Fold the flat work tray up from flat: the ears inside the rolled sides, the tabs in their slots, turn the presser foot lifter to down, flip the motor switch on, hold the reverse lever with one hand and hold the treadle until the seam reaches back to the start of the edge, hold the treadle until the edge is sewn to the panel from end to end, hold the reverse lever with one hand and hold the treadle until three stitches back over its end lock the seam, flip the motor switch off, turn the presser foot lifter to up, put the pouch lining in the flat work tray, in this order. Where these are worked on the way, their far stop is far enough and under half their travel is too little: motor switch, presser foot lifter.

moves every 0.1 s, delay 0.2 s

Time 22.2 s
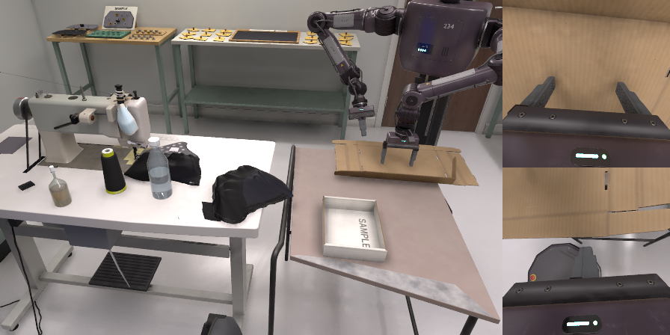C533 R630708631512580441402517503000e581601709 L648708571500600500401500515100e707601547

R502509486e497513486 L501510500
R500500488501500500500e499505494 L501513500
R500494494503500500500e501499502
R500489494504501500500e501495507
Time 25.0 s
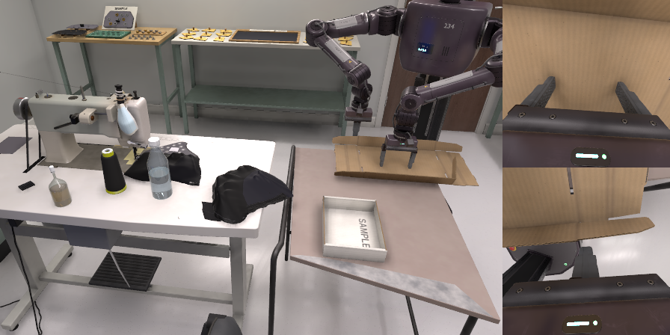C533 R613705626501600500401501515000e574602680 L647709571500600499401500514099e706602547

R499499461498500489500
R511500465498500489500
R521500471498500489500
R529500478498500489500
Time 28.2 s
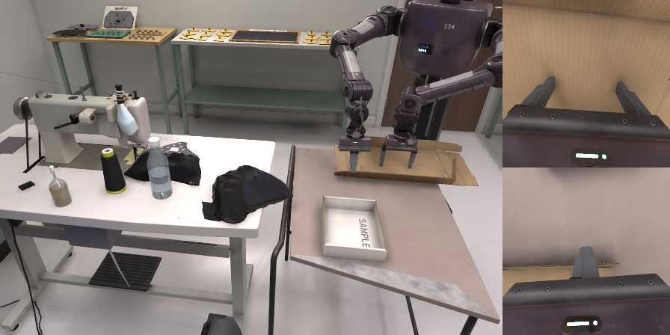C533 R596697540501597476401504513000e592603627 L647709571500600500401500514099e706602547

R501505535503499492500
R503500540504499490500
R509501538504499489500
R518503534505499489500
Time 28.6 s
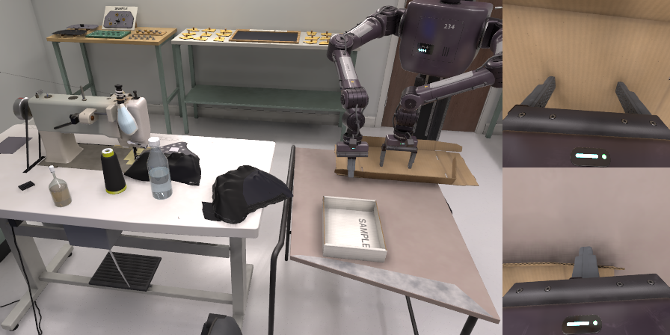C533 R597704548506597477401509512000e591607631 L647709571500600499401500514099e706602547

R526502526505499490500e494501510
R533501516505498490500
R536500506505498489500
R536500494504499489500
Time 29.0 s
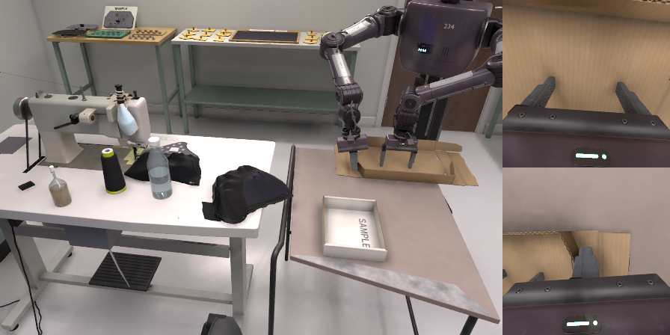C533 R606705561521596484403523512000e585607640 L647709571500600499401500514099e706602547

R532501484504499490500
R527501475505498490500
R511499477504499491500
R483497496501500494500
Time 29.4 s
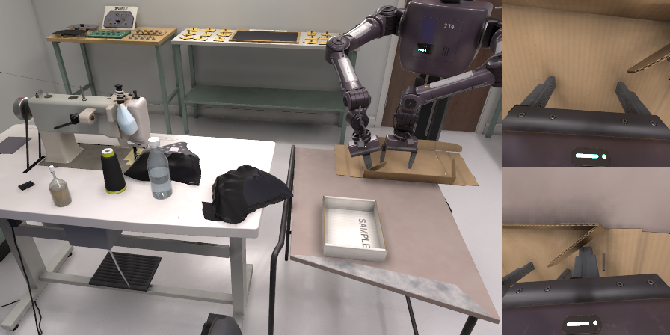C533 R621705556539592492409539512000e593611629 L647709571500600499401500514099e706602547

R459496515499500496500
R451496522499500496500
R455497526500500497500
R464497534500500497500
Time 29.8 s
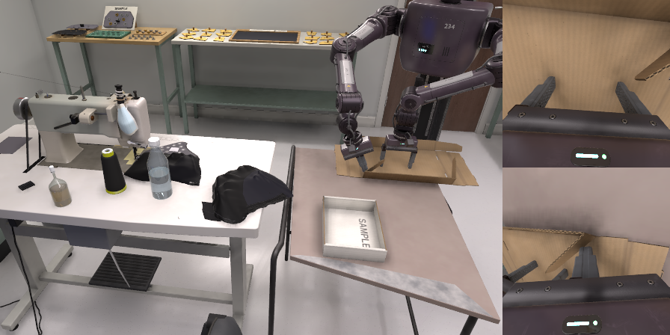C533 R611704558545589493412546512000e594610628 L647709571500600499401500514099e706602547

R474496541499500497500
R484496548500500497500
R491496551500500497500
R493496552500500496500
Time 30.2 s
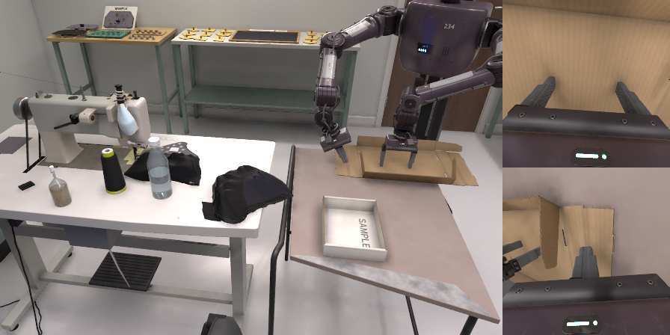C533 R596702573549587492414550512000e585608640 L647709571500600500401500514099e706602547

R493496552500500496500
R493497551500500496500
R492504548500500497500
R489517543500499497500
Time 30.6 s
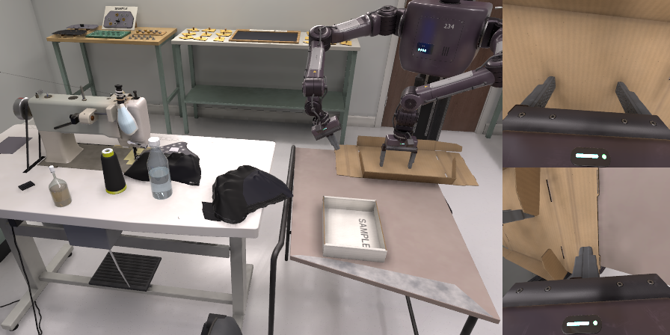C533 R592701596553584492417554512000e576606662 L647709571500600499401500514099e706602547

R489523532500499497500
R494514515
hold
hold
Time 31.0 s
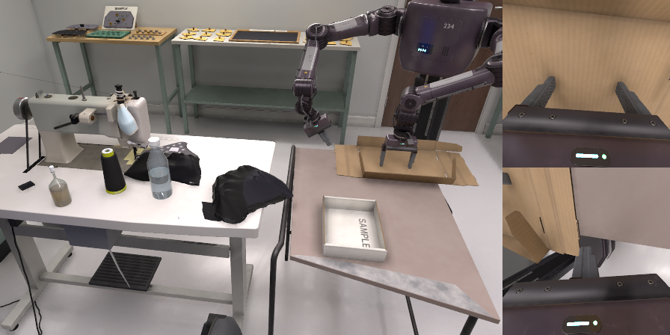C533 R588707613557582492419558511000e574607674 L647709571500600499401500514099e706602547

R501500500
hold
R504504500
R512515499500501500500
R518520498
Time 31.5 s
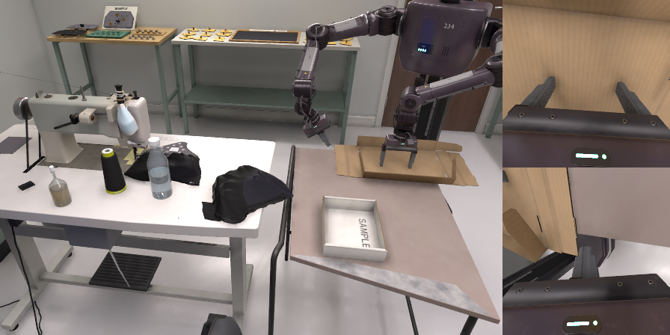C533 R588708613557582492419558511000e575607675 L647709571500600499401500514099e706602547

R516512498
R511499498
R507485499
R509474496500500501500
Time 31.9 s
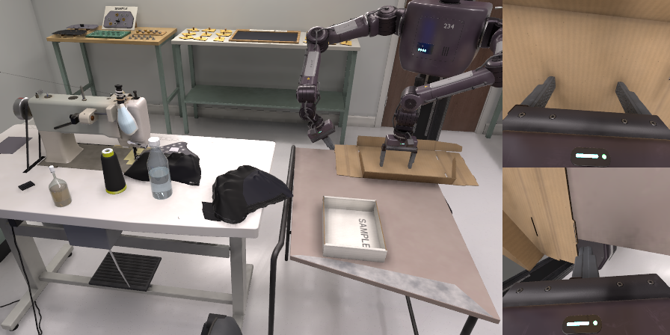C533 R594713612557582491419558511000e575610675 L647709571500600499401500514099e706602547

R514466490501500505500
R519463484501500510500
R524466480502500512500e497485497
R527471480502500513500
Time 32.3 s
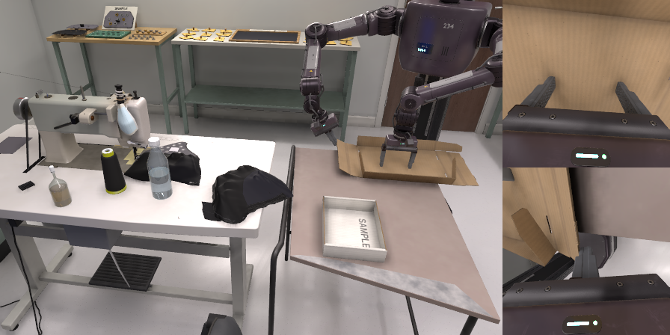C533 R596704611553584492417554512000e574606679 L647709571500600499401500514099e706602547

R529478480502500513500
R532485479502500513500
R533492479501500514500
R524491483501500512500
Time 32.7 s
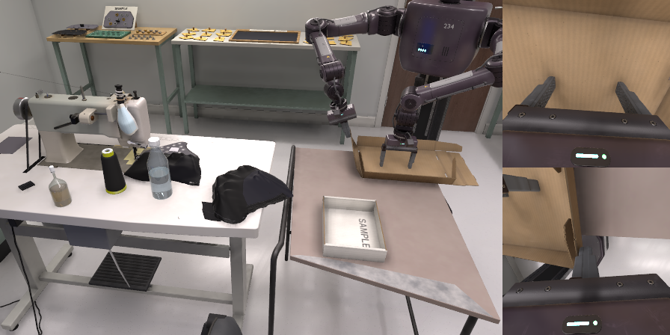C533 R607692604536593495408536514000e573601676 L647709571500600499401500514099e706602547

R497478492
R481470497500500503500e498479501
R488479494501500507500e500476487
R501490487502500512500e504479468 L504507503
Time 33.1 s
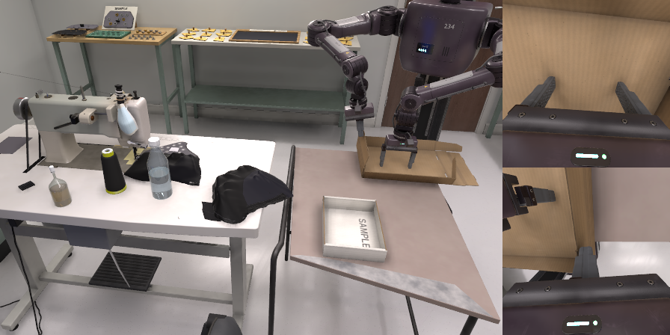C533 R614686598521598497403521514000e574600666 L647709571500600500401500514099e706602547

R507495484502500514500e509482461 L507492504e500506500
R512495484502500512540e512481460 L516478509e511487493
R524499486501500506540e514483462 L529472515
R533504486500500502540e515493465 L539475520500500500460
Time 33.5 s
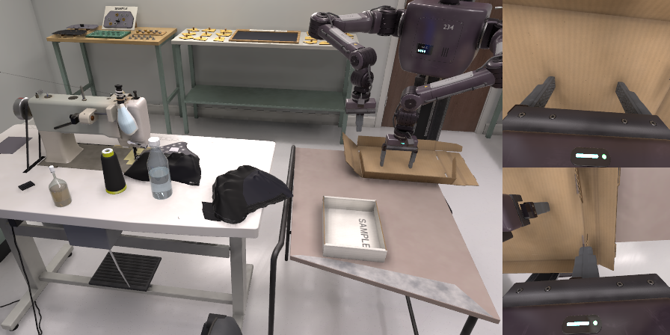C533 R612680593506600498401506514000e576590656 L648708571501600500401501514100e707602546

R536506485500500501540e516502466 L542479520500500500460
R535508484500500500540 L541481521500501500460
R534510484500500500540 L540484523501502500500
R532515486500500500540 L539489528503504500460
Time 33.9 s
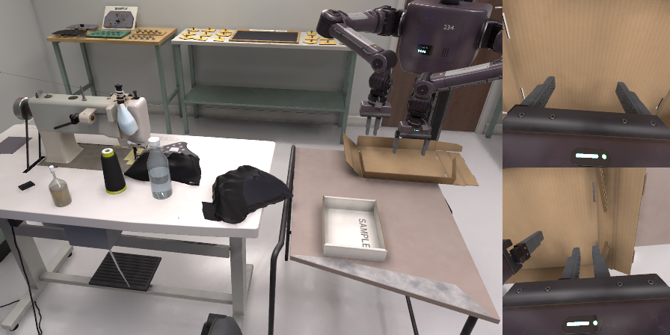C533 R626681585500600500401500515033e584587637 L665696580500600500401500515097e720594541

R529520488500500500540 L537494534506508500460
R525526491499500500531 L536497538509512500460
R519531495 L535499539510513500460e518505497
R515534498 L534499539510513501460
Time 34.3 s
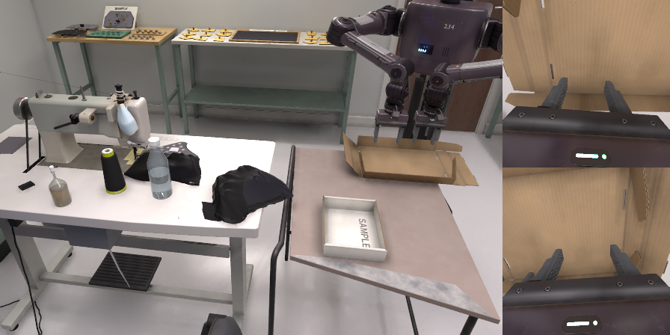C533 R638688580500600500401500515084e591591628 L680692591499600504402498521058e727594539

R512536499500500499500 L533499540510513501472
R509532499 L534503537510513501500
R504521500 L536513529510513501500
R501511501 L536523520510512501500
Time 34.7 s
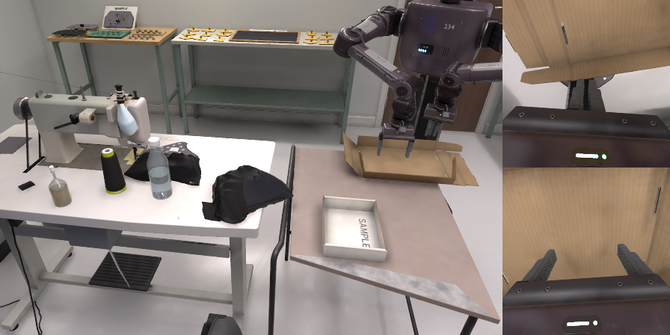C533 R646702578500600500401500515100e597601623 L695691608500598520409492540000e734598538

R501507501 L534531509510512501500e548522509
R500506501 L526530494507512503500e555519513
R500507501 L515517473502510506500e553499512
R500509501 L503505459497508509500e547484510
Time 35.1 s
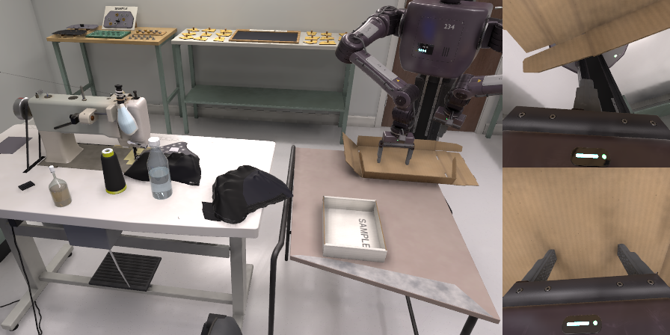C533 R647709578500600500401500515100e599604622 L710700617504594534418484555000e750607540

L496500459495508511500
L491502462494507511500e531491512
L484501468495507510500e518499509
L478500475495507510500e506501504
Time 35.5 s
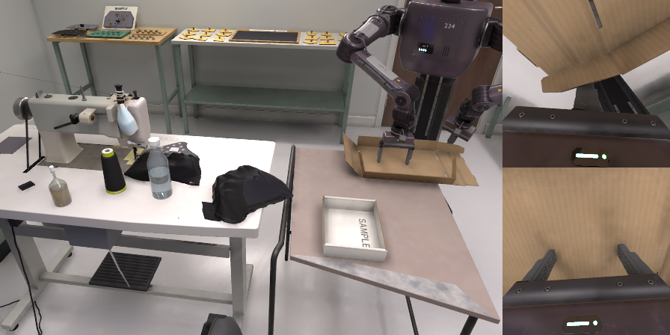C533 R647709578500600500401500515100e599605621 L714704603497595532429475565000e771603545

L471500483495507511500e496500498
L467499492495507511500
L465499501496507511500
L467500510496507511500
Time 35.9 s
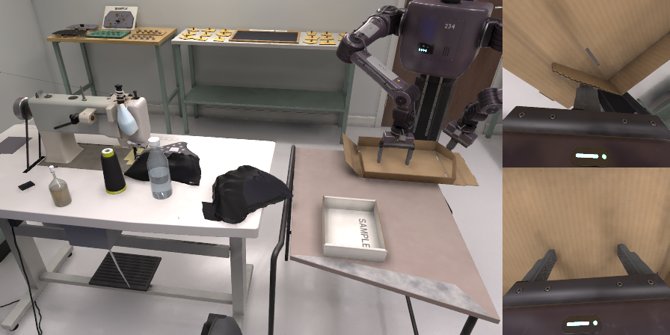C533 R647709578500600500401500515100e599605621 L705705592485595526440470574000e775603547

L472500519495507511500
L479499521496506509500
L489499512498503505500
hold
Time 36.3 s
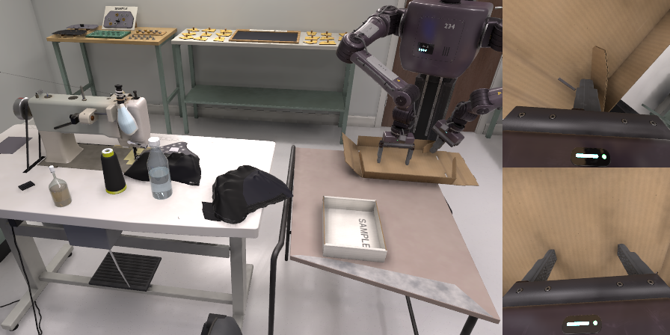C533 R647709578500600500401500515100e599605621 L690705596471593522456467583000e767608545

hold
hold
hold
L500500501
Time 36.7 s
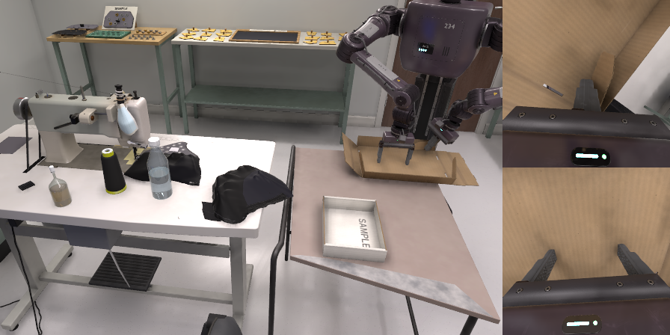C533 R647709578500600500401500515100e599604621 L688705598469593521458467584000e767608545

L499500501
hold
hold
L516499495496505503500
L532497490492509507500
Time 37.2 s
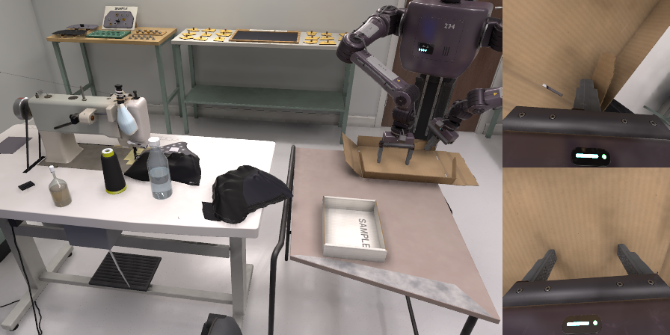C533 R647709578500600500401500515100e599605621 L688705598469593521458466584000e767608545

L539497488491511508500
L539497487491511508500
L536497484491511508500
L533497480491512508500
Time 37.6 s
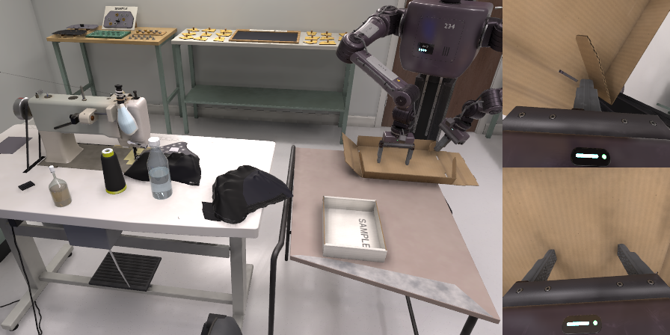C533 R647709578500600500401500515100e599605621 L699704595463592517470472591000e785603553

L529496474491512508500
Re501504500 L525496468491512508500e522478532
L522498466491512508500
L521502466491512507500
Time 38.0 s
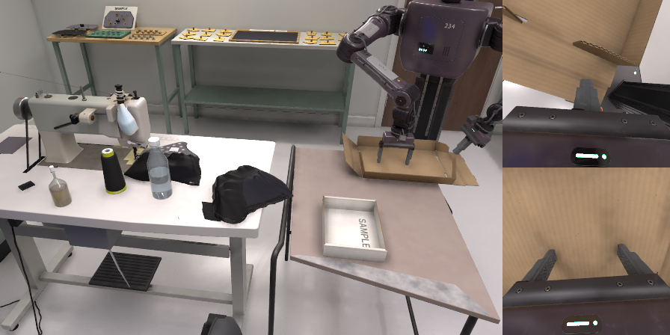C533 R647709578500600500401500515100e599605621 L714702586455588511489482598000e804592572

L518511468491511508500
L513520474492510507500
L500525487495506504500
L487525498
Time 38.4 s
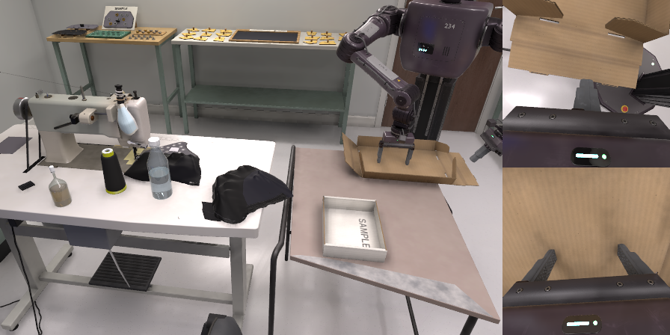C533 R647709578500600500401500515100e599604621 L724704571446584509508495600000e807587579

L484516503
L487503503500500500500
L492488502
L493477501500500499500
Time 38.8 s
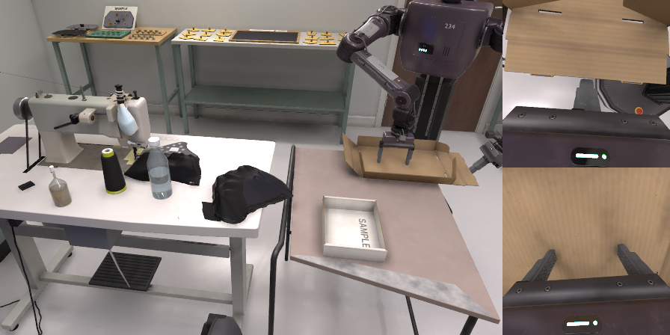C533 R647709578500600500401500515100e599604621 L721714568443582508514500599000e802594570

L488467502499500496500
L481462503499500492500
L474465504498500489500
L471470505498500487500
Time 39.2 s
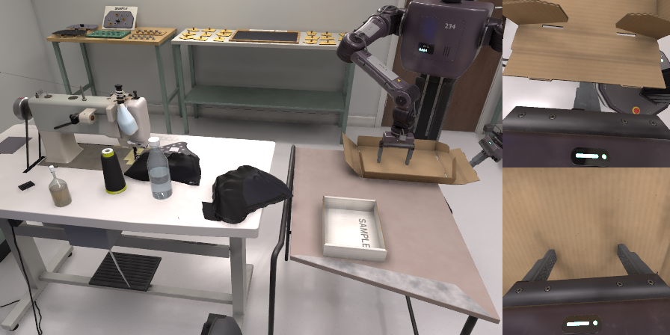C533 R647709578500600500401500515100e599604621 L718703568447585508514500599000e805590575

L468476506498500486500
L467483506498500486500
L465490505498500486500e440518444
L466494504498500487500
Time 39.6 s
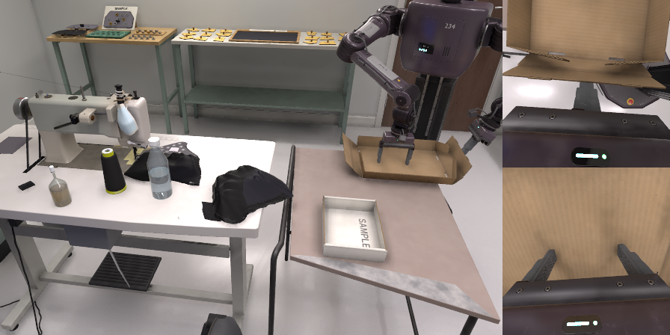C533 R647709578500600500401500515100e599604621 L707692570463593506514500599000e800594566

R500506501 L477489502498500491500
R499503500 L489482500498500495540
R492502496 L493480497499500497540
R485502492 L491484494499500497540
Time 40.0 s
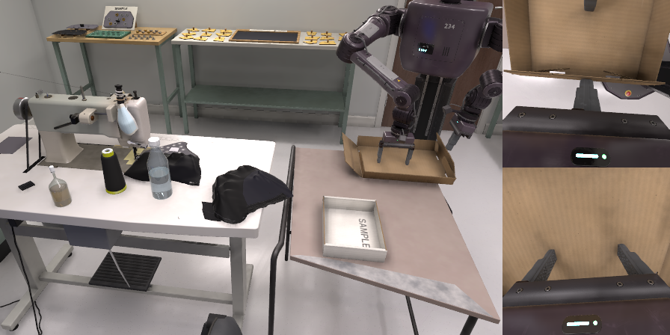C533 R647709578500600500401500515100e599604621 L694687571481598503514500599000e774599546

R481502490 L487491491499500497540
R480502489 L483496489500500498540
R480502489 L484502488500500497540
R481502489 L485505487499500497540
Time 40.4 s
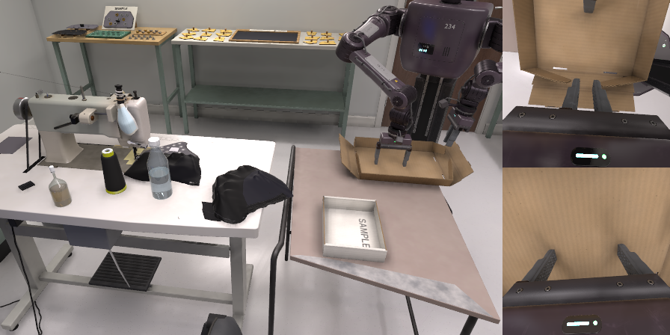C533 R642709574500600500401500515100e598604622 L691682568484599502514500599028e768597543

R481502489 L485506488499500498540
R480502489 L484507488499500498539
R480502489 L484508488499500497500
R482502490 L486507490
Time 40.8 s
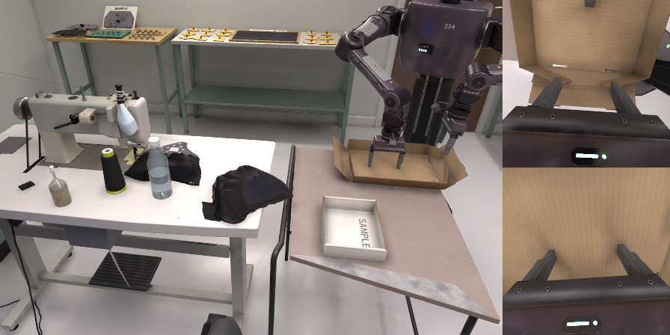C533 R634709569500600500401500515100e598603622 L684684563488599502514500599085e760598540

R488502494 L492504494500500499500
hold
hold
hold
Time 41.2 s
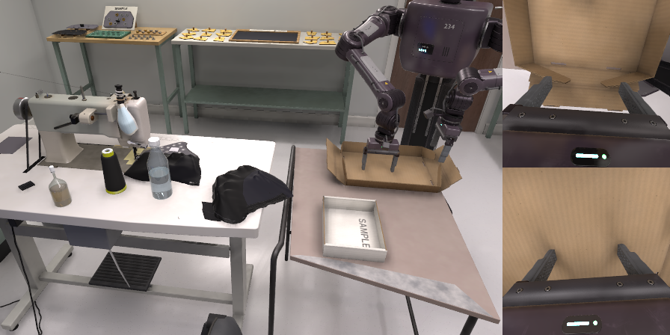C533 R627709564500600500401500515100e598602622 L678687558491600501514500599110e753599539

R500506502 L497515502500495500474e493506500
R500508502 L495529502500491500466e489511500
R500509502 L494528502500498500500
R500509502 L493519500499507500500
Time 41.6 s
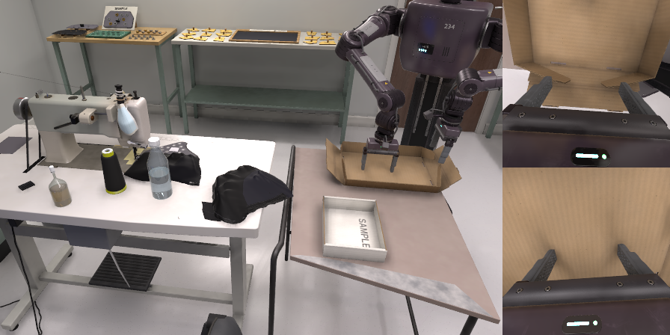C533 R627709564500600500401500515100e598602622 L678689558491600501511500599110e752600539

L493515500
R500505502 L494512500500503500500
R499488502500499497500e494491504 L496510499
R499467503499499495500e486479510 L498509499
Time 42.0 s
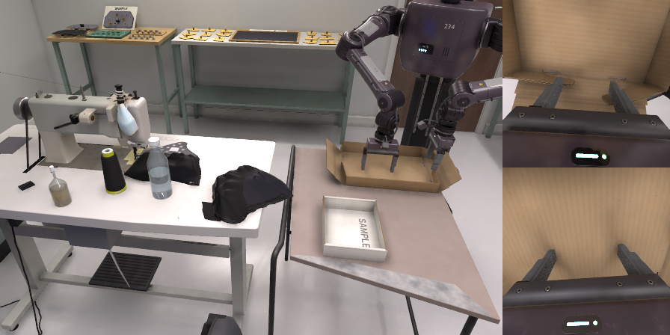C533 R627709564500600500401500515100e598602621 L675699559491600501514500599075e746605539

R496451502498500495500 L500505502
R491452503499500495500
R478463504500500494500
R465475506500500494460
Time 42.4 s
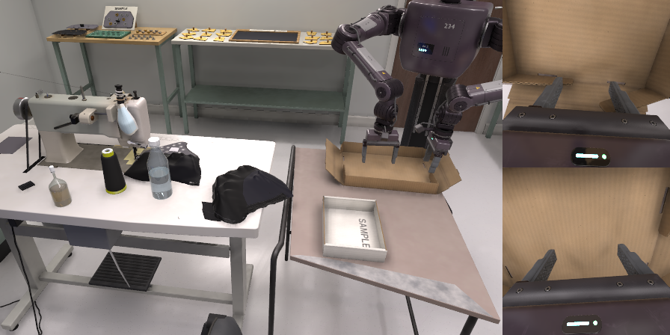C533 R626694565506600498401506514100e591592627 L674701558491600499515502599076e746605539

R456487508500500495460
R453496508499500495460
R453500508499500495500
R453501508499500495500
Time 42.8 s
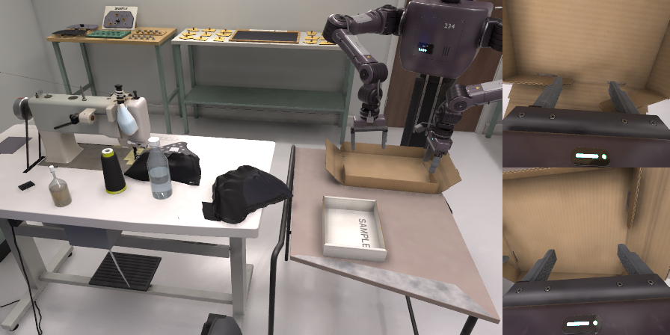C533 R613685567513599498402513514100e585589635 L674701558491600499514502599076e746605539

R453500508499500495461
R453500508500500496500
R453500508500500496500
R454503508499500495500
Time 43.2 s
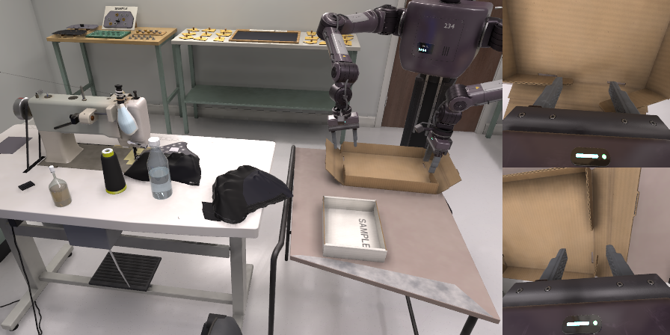C533 R589685570522597496404523514049e581589642 L674701558491600499514502599076e746605539

R458512507499500495500
R464524506499500496500
R478535504499500496500
R493539502499500496500e522535475
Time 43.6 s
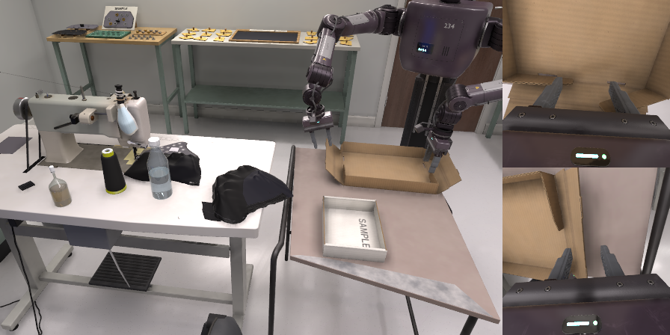C533 R571688573529596496405529514046e583592639 L674701558491600499514503599076e746605539

R514521498499500496500e509518492
R530496496499501496500
R535480496
R534478497500500500500
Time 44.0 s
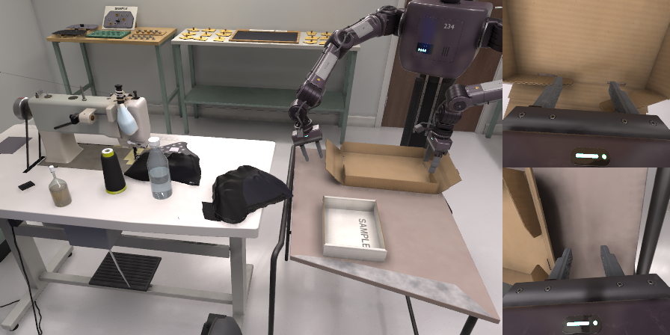C533 R568701574536593495408536513046e589603631 L674701558491600499514502599076e746605539

R534482496501499503500
R533488496501500506500
R529494497502500510500
R524498498503500513500
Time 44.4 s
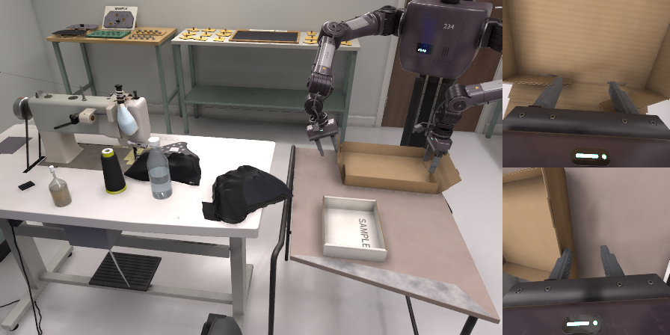C533 R582693572535593494408536513046e582597640 L674701558491600499514502599076e746605539

R522503497502499515500
R522509496502499515500
R519515497502499513500
R516519497502499510500
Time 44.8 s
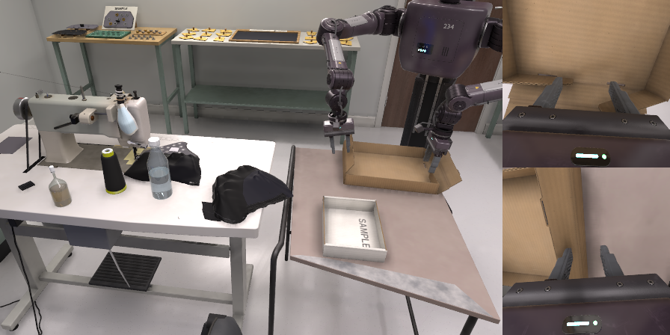C533 R592692571516599497402517515045e582594641 L674701558492600499514503599076e746605539

R511523498501500506500
R508525499
R505526500
R504531501
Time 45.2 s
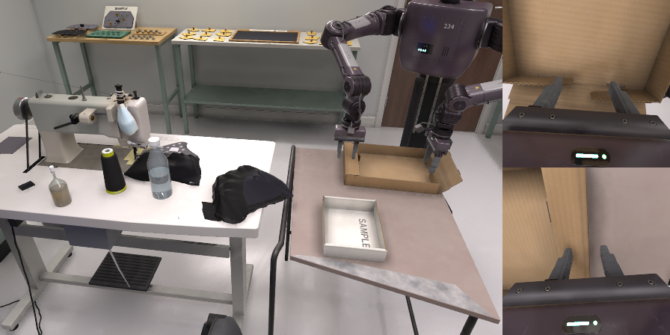C533 R596699569499600499401499515044e586596635 L674701558491600499514503599076e746605539

R503535501
R499502498500500500500 L499501498500500500500 B500500500
hold
hold
